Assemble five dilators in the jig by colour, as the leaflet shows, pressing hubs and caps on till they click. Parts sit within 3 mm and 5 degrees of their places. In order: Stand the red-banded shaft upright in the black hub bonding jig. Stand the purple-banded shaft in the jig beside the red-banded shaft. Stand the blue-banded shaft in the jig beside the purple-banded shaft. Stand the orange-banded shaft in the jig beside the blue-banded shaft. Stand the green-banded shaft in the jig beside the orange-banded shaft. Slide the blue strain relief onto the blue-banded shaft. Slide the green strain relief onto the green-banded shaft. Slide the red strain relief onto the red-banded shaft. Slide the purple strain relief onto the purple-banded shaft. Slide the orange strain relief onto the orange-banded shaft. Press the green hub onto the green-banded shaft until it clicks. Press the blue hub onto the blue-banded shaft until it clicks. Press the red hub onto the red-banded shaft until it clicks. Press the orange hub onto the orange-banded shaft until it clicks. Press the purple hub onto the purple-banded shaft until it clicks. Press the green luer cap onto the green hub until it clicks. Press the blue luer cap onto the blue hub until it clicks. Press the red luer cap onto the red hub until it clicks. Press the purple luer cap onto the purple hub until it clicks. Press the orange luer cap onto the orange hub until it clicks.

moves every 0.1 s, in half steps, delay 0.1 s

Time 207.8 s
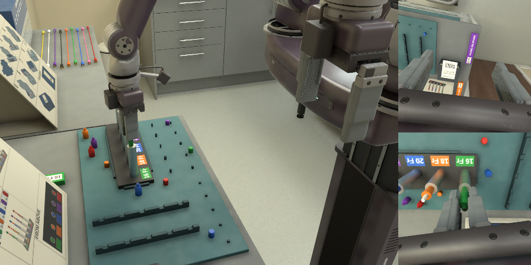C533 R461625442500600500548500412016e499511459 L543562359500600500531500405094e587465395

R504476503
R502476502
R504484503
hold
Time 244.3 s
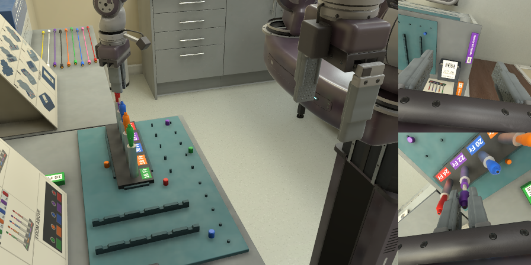C533 R447616485500600500481500402016e496507485 L542561359500600500531500405094e587466395

R502500500
R502514500
R502526500
R502528502
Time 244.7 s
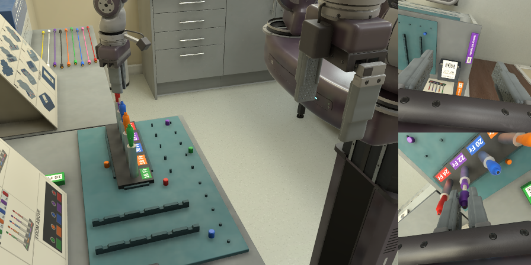C533 R447617485500600500481500402016e495508485 L542561359500600500531500405094e587466395

R502522500500500500500
R502512500
hold
hold
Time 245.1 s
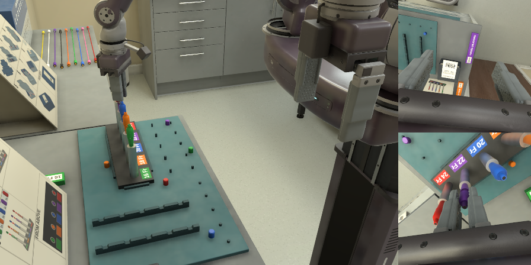C533 R447622485500600500481500402016e493512485 L542561359500600500531500405094e587466395

hold
R502504500
R502512500
R502516500
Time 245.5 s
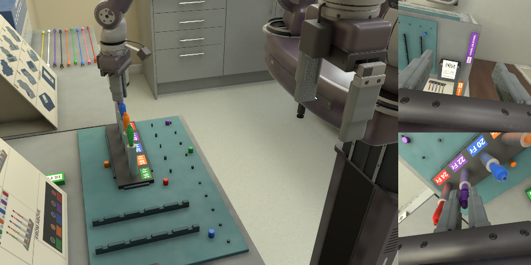C533 R447623485500600500481500402016e493512485 L542561359500600500531500405094e587466395

R502516500
R504520501
R504522501
hold
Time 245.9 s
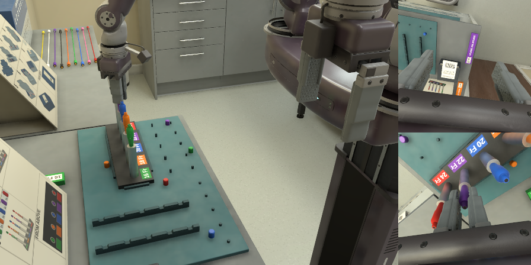C533 R447624485499600500481500402016e492513485 L543561358500600500531500405094e587465395

hold
R504500501
R504486501
R502478500
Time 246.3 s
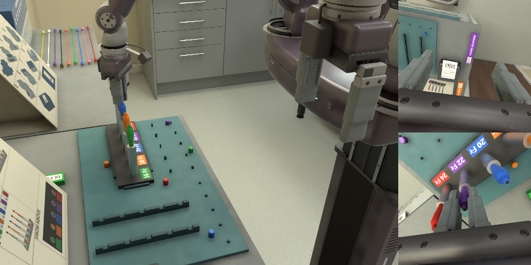C533 R447625485500600500481500402016e492514485 L543562359500600500531500405094e587466395

R502476500
R504484501
hold
hold
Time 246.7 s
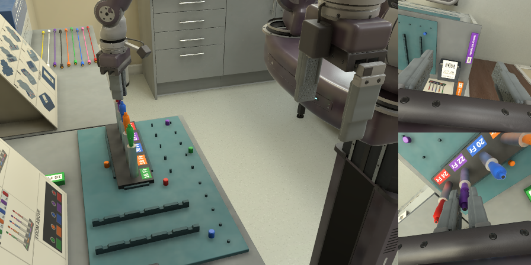C533 R447621485500600500481500402016e493511485 L543561359500600500531500405094e587466395

hold
R502512500
R502522500
R502516500
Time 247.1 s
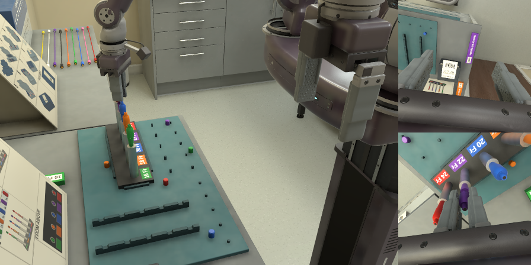C533 R447623485500600500481500402016e493512485 L542561359500600500531500405094e587466395

R504504501
hold
hold
R502498500500500500512
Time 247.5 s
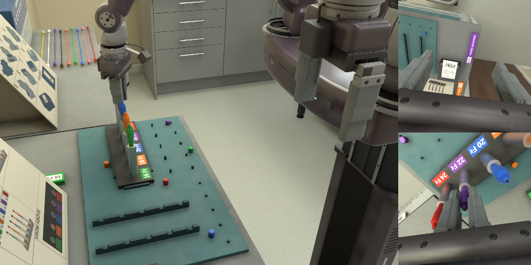C533 R447624485500600500481500402016e492513485 L542561359500600500531500405094e587466395

hold
hold
hold
R502494500500498500500
R504470499500490500500
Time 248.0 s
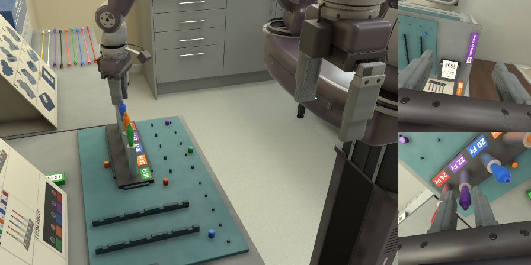C533 R447624485500600500481500402028e492513485 L542561359500600500531500405094e587466395

R509446497500480500500
R519448497500470500500
R529464495500462500500
R542490491500460498500
